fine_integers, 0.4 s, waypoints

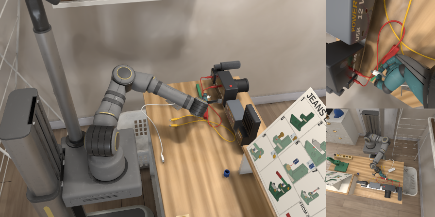R 518 293 79, 39 92 -1, 1 -2 -100, 0, tips 14 30 90, 16 44 93, 6 38 53. Base. Camera 155 -694 1030, 12 70 -70, 99 -17 0
51789,29346,7919,-15643,3053,-3194,0,1388,3006,9048,1593,4426,9294,572,3752,5271,0,0,0

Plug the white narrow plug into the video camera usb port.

54327,29306,6914,-15530,3038,-3070,0,1888,5207,7447,2193,2226,7194,572,3753,5263,-1,-5,-1
